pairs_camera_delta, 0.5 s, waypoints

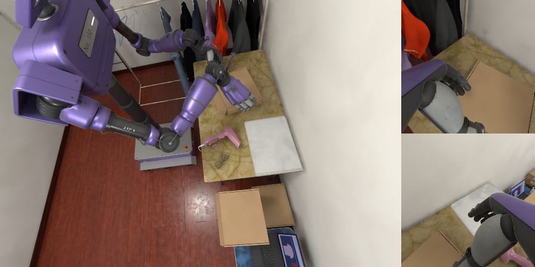R 297 -286 1263, 35 -12 93, 65 75 -14, 168, tips 26 -19 216, 37 182 218, 7 183 219, -22 184 213, -49 181 180. L 142 -507 1455, 43 81 41, -48 59 -65, 105, tips 26 -16 218, 37 -148 220, 7 -147 220, -22 -148 213, -48 -152 191. Camera 2111, -16 -40 -90

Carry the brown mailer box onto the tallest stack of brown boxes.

R: position x=+13 y=-34 z=+123 rotation rx=+9.5 ry=+4.7 rz=+11.0 thumb thumb_x=+0 thumb_y=+0 thumb_z=+0 index index_x=+0 index_y=+0 index_z=+0 middle middle_x=+0 middle_y=+0 middle_z=+0 ring ring_x=+0 ring_y=+0 ring_z=+0 little little_x=+0 little_y=+0 little_z=+0 | L: position x=+72 y=-46 z=-22 rotation rx=-29.2 ry=-15.0 rz=-3.0 grip=-1 thumb thumb_x=+0 thumb_y=+0 thumb_z=+0 index index_x=+0 index_y=+0 index_z=+0 middle middle_x=+0 middle_y=+0 middle_z=+0 ring ring_x=+0 ring_y=+0 ring_z=+0
